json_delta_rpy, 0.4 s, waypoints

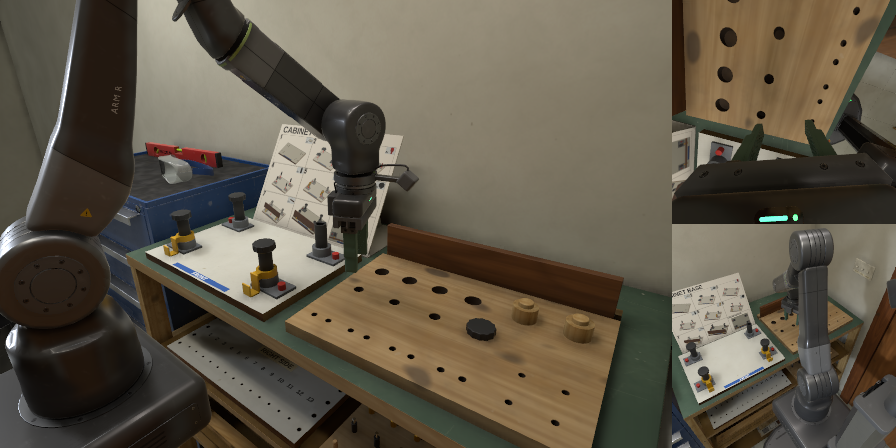R 455 -174 121, 0 1 -100, -92 -39 0, 59. Base. Camera -50 -575 443, 69 61 -37, 65 -76 -4

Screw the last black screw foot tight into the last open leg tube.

{"arm": {"position": {"x": 27.1, "y": -108.5, "z": -20.0}, "rotation": {"roll": -0.5, "pitch": 0.2, "yaw": 35.6}}, "base": {"forward": 0.3, "left": -0.3, "turn_left": 0.0}}
